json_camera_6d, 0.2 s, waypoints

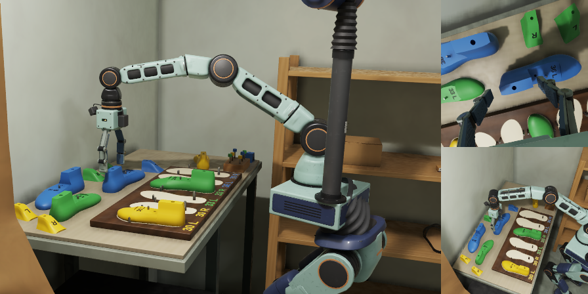R -353 55 1570, -4 97 22, 27 -20 94, 102. Base. Camera 507, 3 -98 -22
{"arm": {"position": [-0.353, 0.055, 1.570], "rotation": [-0.961, -0.096, 0.258, 0.273, -0.202, 0.941], "gripper": 0.102}, "base": [0.000, 0.000, 0.000]}

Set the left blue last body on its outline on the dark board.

{"arm": {"position": [-0.354, 0.075, 1.574], "rotation": [-0.964, -0.094, 0.250, 0.264, -0.202, 0.943], "gripper": 0.047}, "base": [0.000, 0.000, 0.000]}
